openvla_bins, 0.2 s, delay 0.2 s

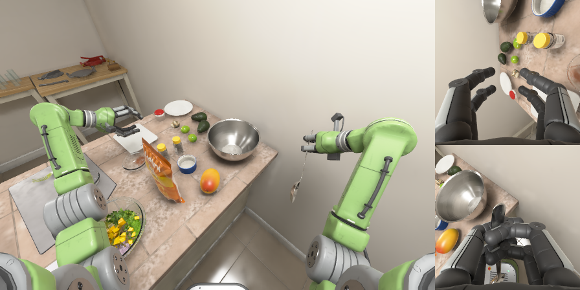R 329 2 608, -19 8 98, 97 14 18, 0, tips 19 16 125, 18 -16 93, -18 -21 97, -18 8 125. L -347 -97 694, 61 -5 79, -38 86 34, 42, tips 19 29 147, 18 -29 147, -18 -29 147, -18 29 147. Base. Head 0 45. Camera 650, 0 -71 -71

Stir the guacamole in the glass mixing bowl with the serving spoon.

127 128 127 128 128 128 0 128 128 128 128 128 127 128 131 129 128 128 128 127 128 127 128 128 128 84 128 128 128 128 128 128 128 128 128 128 128 128 105 145 137 128 128
